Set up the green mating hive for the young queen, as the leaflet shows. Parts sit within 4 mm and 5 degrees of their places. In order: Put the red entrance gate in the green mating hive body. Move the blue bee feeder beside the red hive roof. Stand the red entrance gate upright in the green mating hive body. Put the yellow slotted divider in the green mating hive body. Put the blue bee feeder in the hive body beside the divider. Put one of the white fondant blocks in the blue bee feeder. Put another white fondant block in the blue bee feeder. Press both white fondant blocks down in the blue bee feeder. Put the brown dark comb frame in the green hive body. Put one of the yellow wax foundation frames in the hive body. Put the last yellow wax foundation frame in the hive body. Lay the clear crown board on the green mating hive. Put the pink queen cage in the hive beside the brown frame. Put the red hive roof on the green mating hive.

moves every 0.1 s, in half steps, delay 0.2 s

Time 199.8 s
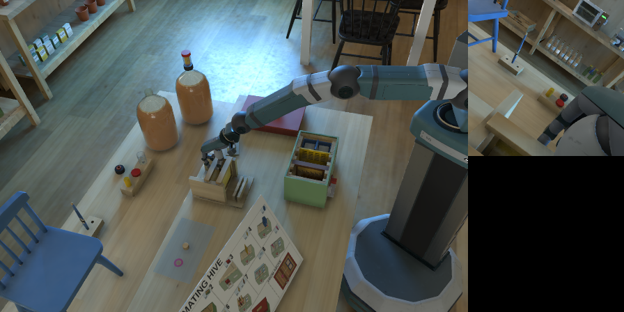C548 R456788498495599485406500534008t515530624i515562626m507543574e564694489

Rt501514496i502489496
Rm500500497
Ri502488496m500500497
Rm500500497
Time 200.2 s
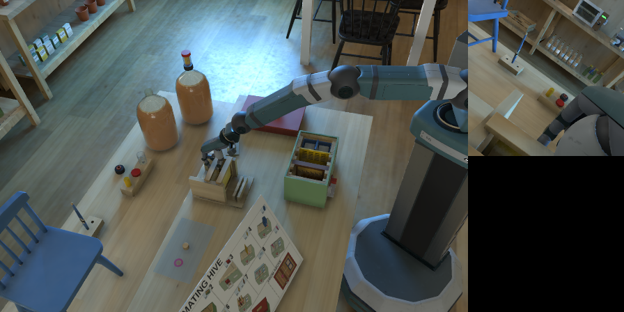C548 R457789498495599485406500534007t515530624i516560625m507544572e564694489

R500494500m500500497
R500484500
R500468500m500500497
R501454498
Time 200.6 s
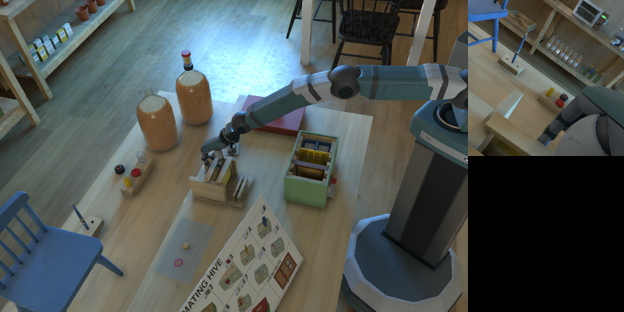C548 R456788498495599485406500534006t515531624i516560625m507544569e564694489

R500430500m500500497
R500410500
R505394504m500501497
R512390512501502498500
